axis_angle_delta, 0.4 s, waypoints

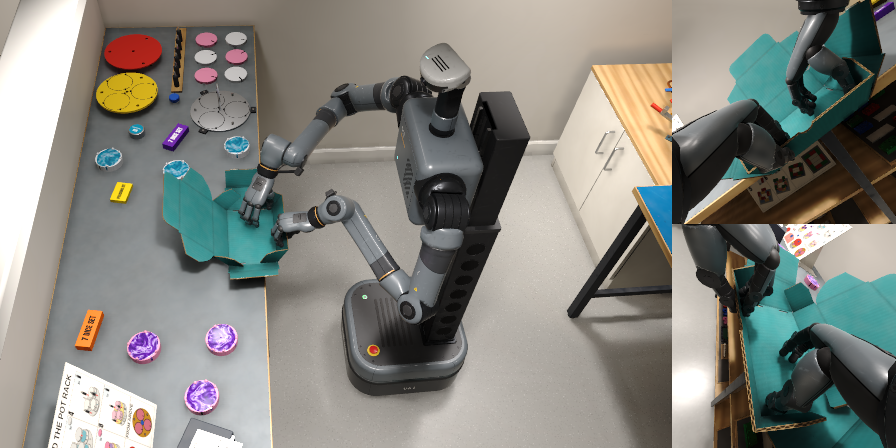R 535 -66 879, 0 0 -100, 63 78 0, 61, tips 16 8 123, 27 85 125, 6 85 124, -16 85 121. L 476 38 896, 31 -2 -95, -95 6 -31, 0, tips 17 -37 124, 24 -52 125, 6 -51 123, -13 -49 121. Base. Camera 523 1170 2408, -11 -61 -79, -99 11 5

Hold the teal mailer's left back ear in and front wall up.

right position: -0.2 0.1 0.0; rotation: 0.05 0.04 -1.00 0.8; gripper: 6.1; thumb: 0.0 0.1 0.1; index: 0.0 0.0 0.0; middle: 0.0 0.0 0.0; ring: 0.0 0.0 0.0
left position: -0.1 0.2 -0.1; rotation: -0.06 -0.03 -1.00 1.0; thumb: 0.4 -2.9 -1.3; index: -0.1 1.8 -0.8; middle: 0.0 0.4 -0.2; ring: 0.1 0.6 -0.3
base: 0.0 0.0 0.0
